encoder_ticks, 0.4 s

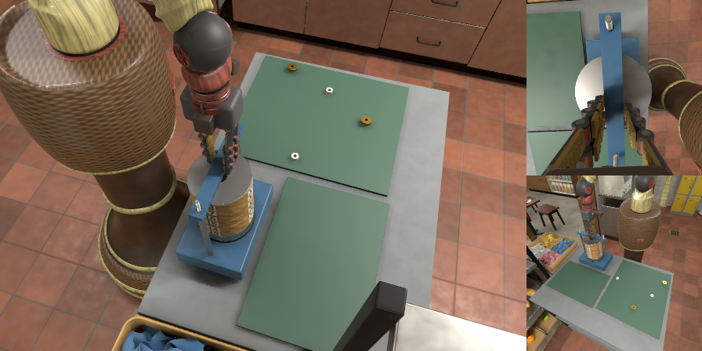R joints 53 2 38 105 0 35 63, 311 -366 279, 0 0 -100, -90 44 0, 27. Torso joints 423. Base. Camera 329 -854 959, 7 54 -84, 99 -14 0
2647,2075,2476,3242,2048,2443,2769,27,423,0,0,2048

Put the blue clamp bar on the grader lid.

2646,2078,2477,3240,2048,2443,2770,44,423,0,0,2048
